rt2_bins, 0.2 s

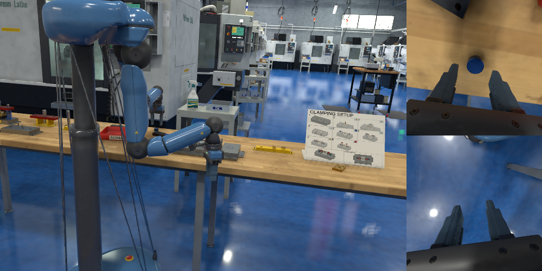R 387 -272 59, 0 0 -100, 0 100 0, 38. L 333 706 55, 0 0 -100, -86 51 0, 52. Base. Camera -82 -1497 600, 31 91 -27, 95 -31 5

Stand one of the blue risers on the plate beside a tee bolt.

0 128 128 128 128 128 128 151 126 127 111 128 128 128 115 128 128 128
